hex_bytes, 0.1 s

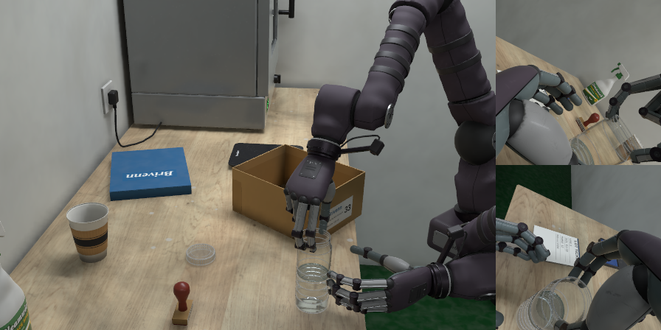R 127 585 931, 0 100 0, -50 0 -87, 50, tips 16 9 140, 24 74 140, 7 74 140, -10 37 58, -23 35 52. L 183 623 896, -85 0 53, 53 0 85, 91, tips 15 9 141, 21 -96 140, 4 -97 140, -12 -99 136, -27 -101 121. Camera 1624, 0 43 91, 100 0 0

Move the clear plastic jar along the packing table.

800800800800800800B188008008008008008008008008008008008008008008008008008008008008002AD80182D7F48007E6802800800800800800800800800800
